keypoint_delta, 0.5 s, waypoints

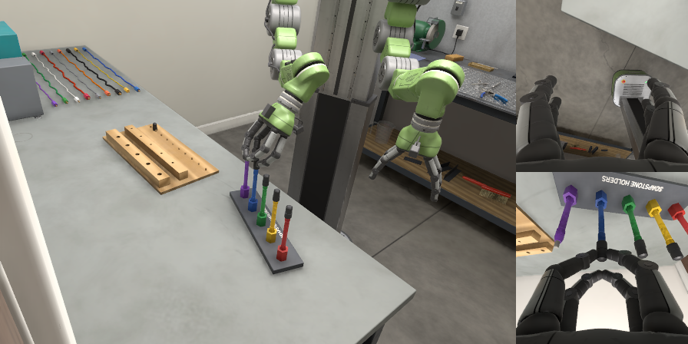R 26 485 817, -49 82 -31, 53 0 -85, 8, tips 18 -12 145, 18 12 145, -18 5 146, -18 -5 146. L 401 491 762, 0 100 0, -86 0 51, 126, tips 18 74 147, 18 -74 147, -18 -74 147, -18 74 147. Base. Camera 670, 4 54 84, 100 -8 0

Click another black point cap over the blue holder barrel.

R499506500505500494496500508t501516492i500477488m500475485r500525485 L500500500 B500500500
